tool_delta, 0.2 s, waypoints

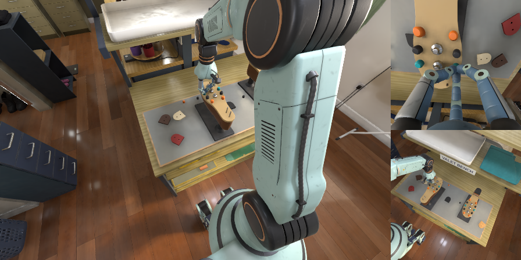R 44 466 527, 1 100 1, -100 1 2, 0, tips 0 -5 146, 7 5 147, -7 6 147. Base. Camera 662, 0 84 54, 100 0 0

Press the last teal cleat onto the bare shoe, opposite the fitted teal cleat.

R499497498500501501501t500504498i494495496m506495496 B500500500
